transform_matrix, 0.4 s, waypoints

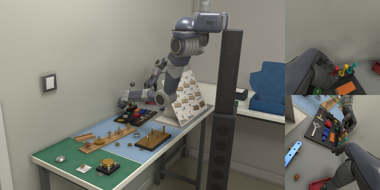R 425 -383 88, 0 0 -100, 33 94 0, 95, tips 15 -8 124, 24 102 125, 6 102 125, -10 40 66, -21 39 59. L 515 -174 64, -19 -75 -63, -97 23 1, 3, tips 15 -34 124, 16 -59 125, 7 -45 62, -10 -43 56, -22 -41 51. Base. Camera -159 1393 666, 33 -90 -30, -94 -35 2
right matrix: -0.944 0.329 0.004 0.425 0.329 0.944 0.002 -0.383 -0.003 0.003 -1.000 0.088; gripper: 0.095; thumb: 0.015 -0.008 0.124; index: 0.024 0.102 0.125; middle: 0.006 0.102 0.125; ring: -0.010 0.040 0.066; little: -0.021 0.039 0.059
left matrix: -0.132 -0.974 -0.185 0.515 -0.616 0.227 -0.754 -0.174 0.777 0.014 -0.630 0.064; gripper: 0.003; thumb: 0.015 -0.034 0.124; index: 0.016 -0.059 0.125; middle: 0.007 -0.045 0.062; ring: -0.010 -0.043 0.056; little: -0.022 -0.041 0.051
base: 0.000 0.000 0.000

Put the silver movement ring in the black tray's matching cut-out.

right matrix: -0.944 0.329 0.003 0.424 0.329 0.944 0.002 -0.383 -0.003 0.003 -1.000 0.088; ring: -0.010 0.041 0.065
left matrix: -0.132 -0.974 -0.185 0.514 -0.616 0.227 -0.754 -0.174 0.776 0.015 -0.630 0.065; gripper: 0.009; thumb: 0.015 -0.030 0.124; index: 0.015 -0.063 0.125; middle: 0.006 -0.044 0.070; ring: -0.010 -0.041 0.063; little: -0.021 -0.040 0.057
